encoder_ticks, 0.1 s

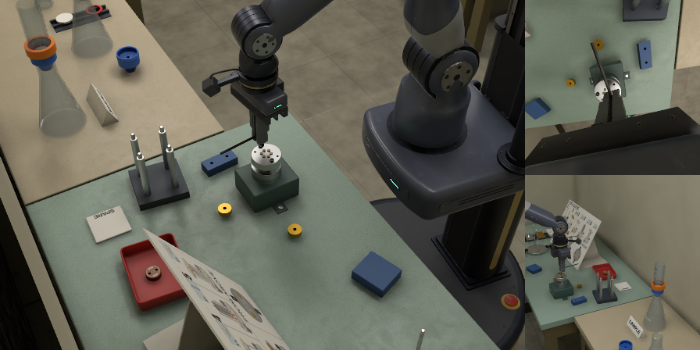R joints 1 20 102 0 58 -16, 425 -3 144, 0 1 -100, 26 -97 -1, 3. Torso joints 420. Base. Camera 741 886 1009, -24 -66 -72, -93 36 -2
2057,2271,3208,2054,2712,1867,3,420,0,0,2048

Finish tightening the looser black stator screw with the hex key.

2065,2274,3208,2049,2711,1585,0,420,0,0,2048
